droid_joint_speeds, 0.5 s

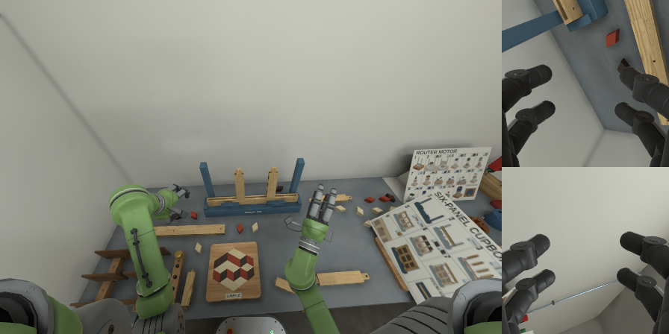R joints -20 -34 7 125 -104 -53 119, 451 -239 376, 82 -38 42, -39 17 91, 60, tips 18 -38 146, 18 38 147, -18 38 146, -18 -38 146. L joints 17 -21 46 116 63 -138 18, 478 270 279, 55 0 -83, -76 41 -50, 58, tips 19 37 146, 18 -37 146, -18 -37 147, -18 37 147. Torso joints 844. Base. Head 0 45. Camera 119 -4 833, 70 0 -71, 0 -100 0

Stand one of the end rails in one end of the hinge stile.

[0.08, 0.03, 0.00, -0.03, -0.03, 0.08, 0.01, 0.52, 0.000, 0.000, 0.000, 0.000, 0.000, 0.000, 0.000, 0.000, 0.000, 0.000, 0.000, 0.000, -0.06, 0.04, -0.01, -0.04, -0.05, 0.01, 0.02, 0.54, 0.000, 0.000, 0.000, 0.000, 0.000, 0.000, 0.000, 0.000, 0.000, 0.000, 0.000, 0.000, 0.000, -0.175, 0.126, 0.106, 0.00, 0.00]
